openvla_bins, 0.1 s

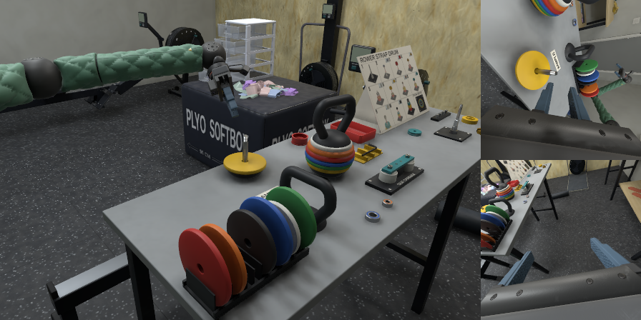R 190 263 173, 46 19 87, 82 28 -50, 110. L -19 -146 1049, 33 86 -38, -6 -38 -92, 30. Camera 525, 1 -89 -45

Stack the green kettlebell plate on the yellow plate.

128 128 128 128 128 128 255 133 136 112 137 140 125 63
